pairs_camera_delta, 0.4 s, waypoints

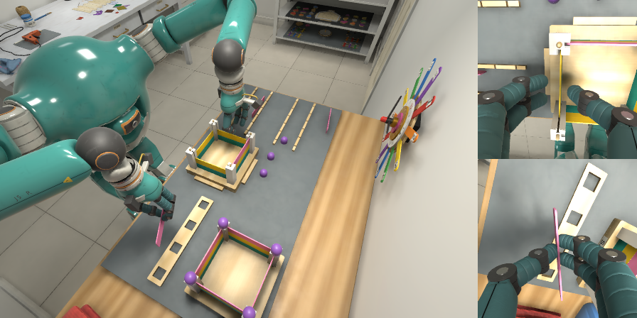R -183 127 577, 17 61 78, 99 -10 -13, 0, tips 0 -6 145, 12 7 146, -12 7 146. L -9 -102 744, 6 55 83, -48 75 -46, 21, tips 0 20 145, 12 -18 146, -12 -19 146. Camera 651, -3 -61 -79

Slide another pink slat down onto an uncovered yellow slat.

R: position x=+22 y=-52 z=+14 rotation rx=-0.8 ry=-11.8 rz=-13.3 thumb thumb_x=+0 thumb_y=+15 thumb_z=-8 index index_x=+0 index_y=-12 index_z=-5 middle middle_x=+0 middle_y=-11 middle_z=-5 | L: position x=+47 y=-37 z=-12 rotation rx=-3.0 ry=-10.4 rz=-11.7 grip=+1 thumb thumb_x=+0 thumb_y=+0 thumb_z=+1 index index_x=+0 index_y=+0 index_z=+0
